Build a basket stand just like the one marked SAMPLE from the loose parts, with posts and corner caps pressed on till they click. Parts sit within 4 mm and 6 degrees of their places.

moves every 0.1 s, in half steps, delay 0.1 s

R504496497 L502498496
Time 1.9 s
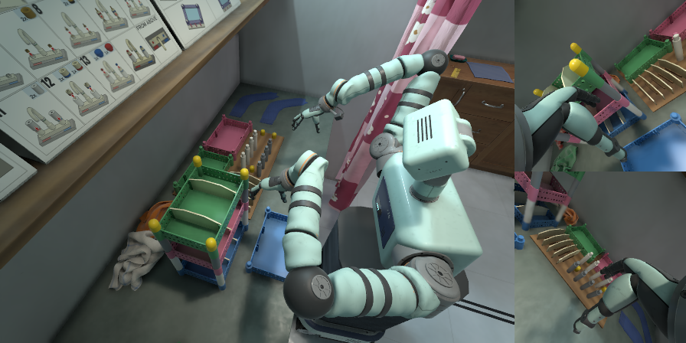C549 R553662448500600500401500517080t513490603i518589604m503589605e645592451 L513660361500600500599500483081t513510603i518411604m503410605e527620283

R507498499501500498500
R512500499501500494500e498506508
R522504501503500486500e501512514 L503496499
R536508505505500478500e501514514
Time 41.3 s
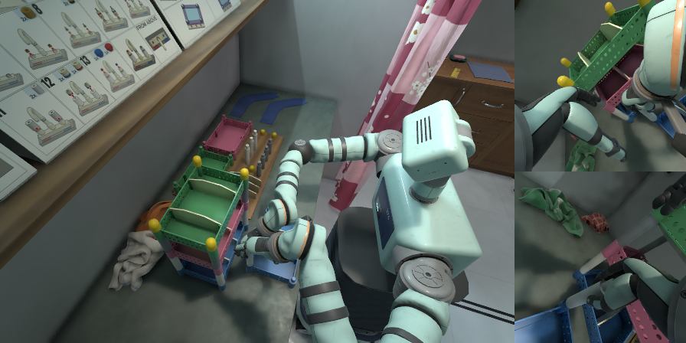C549 R499693330498600500406498465017t513525604i520554605m505555605e543657410 L504658314500600501597500475081t513510603i520411604m506410605e549629237

R503520504499500502500
R504522502
R504518502
R502514501
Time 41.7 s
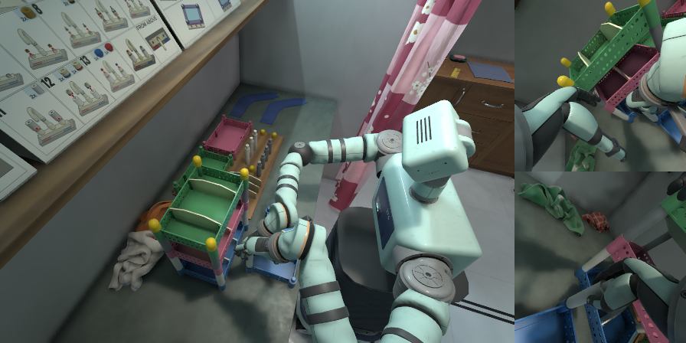C549 R499698330497600499406497465016t513525604i520554605m504555605e544660411 L504658314500600501597500475081t513510603i520411604m506410605e549629237

R502510501
hold
hold
R501500503t500511497i499495499m500494498
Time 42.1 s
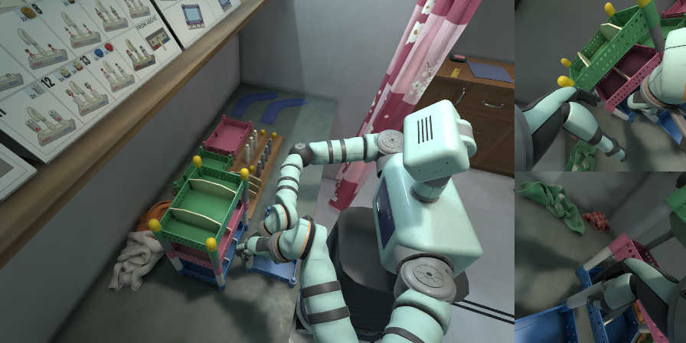C549 R499699330496600499406496465016t513525604i520554605m504555605e544661410 L505658314500600501597500475081t513510603i520411604m506410605e549629237

R503496504t500504499i500498499m500498499
Rt500499500i500501500m500501500
R502494501t500499500i500501500m500501500
R504480502t500498500i500502500m500502500
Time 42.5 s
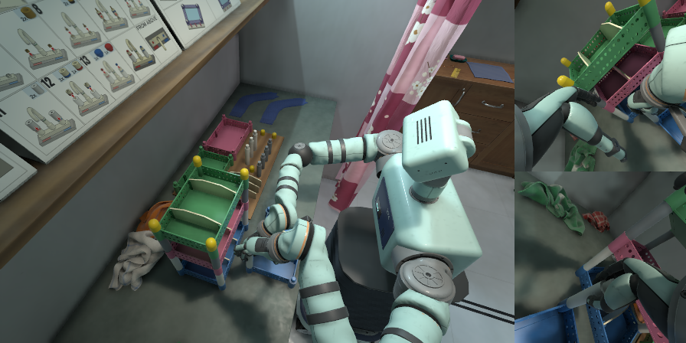C549 R499699330497600499406497465018t513524604i520555605m504555605e544661411 L504658314500600501597500475081t513510603i520411604m506410605e549629237

R504460502t500498500i500503500m500502500
R503430504t500494500i500506500m500506500
R504406509t500492500i500508500m500508500
R513406530500502500500m501506500
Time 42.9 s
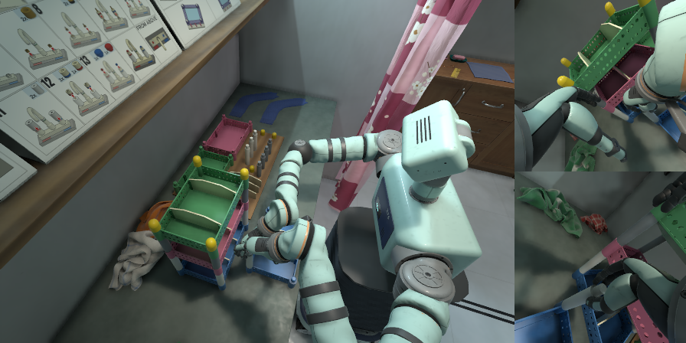C549 R499691330497600499406497465024t513521604i520558605m504558605e543656411 L504658314500600501597500475081t513510603i520411604m506410605e549629237

R523420558500504500500
R531448582501506498500
R536476599501508498500t500499500
R536490606501508498500
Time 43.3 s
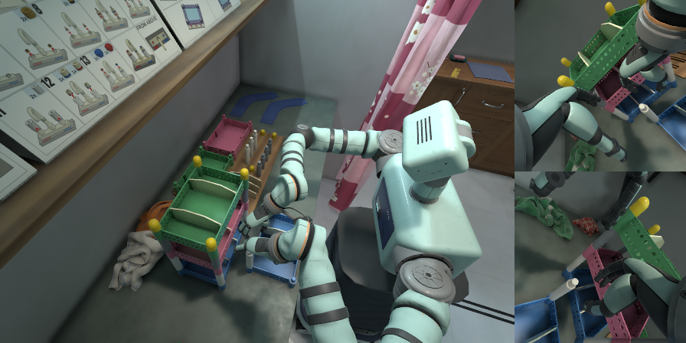C549 R503674342496600499405496468037t513515604i520564605m505564605e544647421 L504658314500600501597500475081t513510603i520411604m506410605e549629237

R537494604501508498500
R537496604502508496500e540502590
R539496605502508496500e549504590
R539496605500508496500e558498590
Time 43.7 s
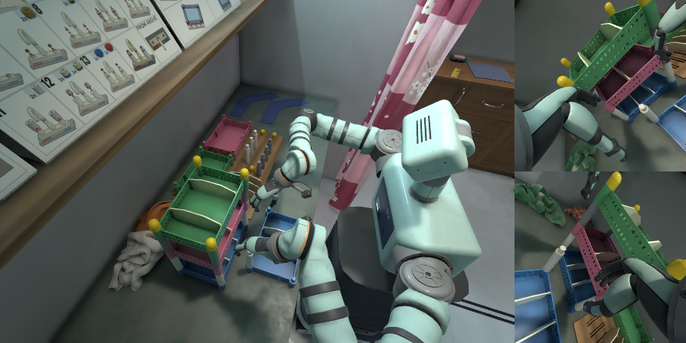C549 R511673364496600499404496474037t513514604i520565605m505564605e551646442 L504658314500600501597500475081t513510603i520411604m506410605e549629237

R539496605502508496500e565498587
R536496606501508498500
R536496606501508498500
R537496604502508496500
